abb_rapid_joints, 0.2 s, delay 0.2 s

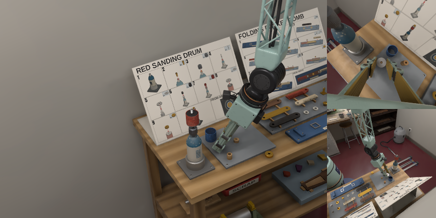R joints 29 41 134 31 -22 -6, 597 -388 33, 26 -36 -90, -81 -58 0, 39. Torso joints 143. Camera 1191 562 994, -31 -75 -58, -89 44 -10
MoveAbsJ [29.0,41.2,133.6,31.0,-21.7,-6.0], vmax, fine, tool0;
g_MoveTo 38.8;
Set_torso [143.3];

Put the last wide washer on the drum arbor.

MoveAbsJ [29.2,39.5,133.8,31.7,-20.5,-6.9], vmax, fine, tool0;
g_MoveTo 34.7;
